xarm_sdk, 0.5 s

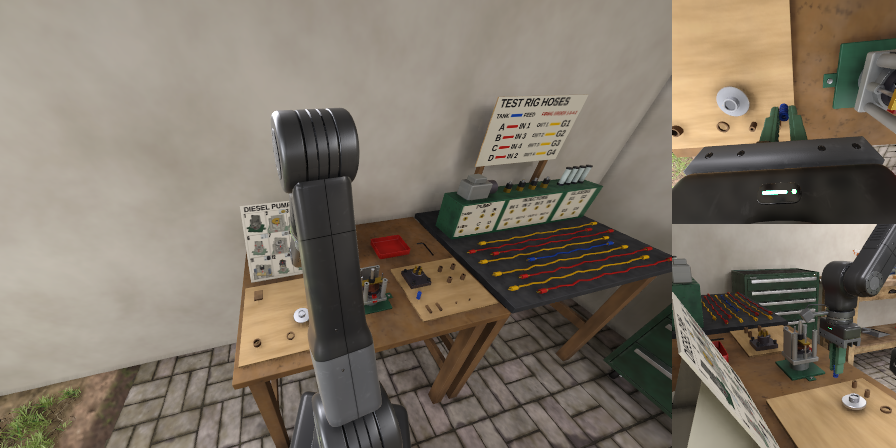R 409 100 69, -1 0 -100, 37 -93 0, 13. Base. Camera -80 12 700, 83 11 -55, 13 -99 0
arm.set_servo_cartesian([408.7, 99.9, 69.4, -180.0, 0.4, 21.5])
arm.set_gripper_position(99)
base.move(0.0, 0.0, 0.0)

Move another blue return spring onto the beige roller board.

arm.set_servo_cartesian([408.2, 99.5, 35.0, -180.1, -0.2, 21.5])
arm.set_gripper_position(207)
base.move(-0.1, 0.1, 0.0)
